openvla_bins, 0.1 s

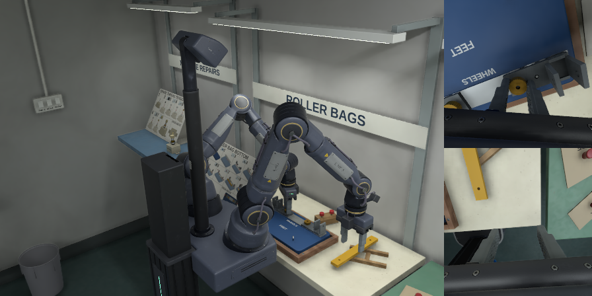R 429 313 1394, 6 92 39, 57 29 -77, 58. L 284 265 1834, 6 92 38, -14 -37 92, 26. Base. Camera 1030, -6 -92 -38

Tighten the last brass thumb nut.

128 128 128 128 128 128 134 128 128 128 128 128 128 106 128 128 128
